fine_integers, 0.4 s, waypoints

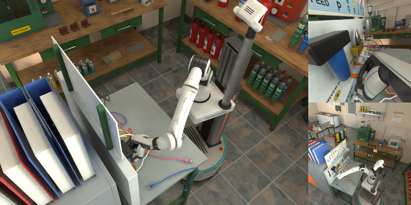R 703 327 190, 65 14 -75, 22 -98 0, 0, tips 25 57 155, 26 75 157, 9 64 89, -14 61 79, -31 59 72. Base. Camera 831 952 1409, -26 -58 -77, -92 39 1
70252,32656,18992,-28498,-3182,-10844,0,2478,5682,15487,2640,7493,15674,949,6401,8875,-1433,6150,7899,-3142,5937,7175,0,0,0

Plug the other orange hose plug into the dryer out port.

71223,32893,18992,-28433,-3233,-10828,45,2814,7850,14201,3140,5491,14386,948,6399,8885,-1444,6199,7835,-3072,5969,7192,-31,33,-1
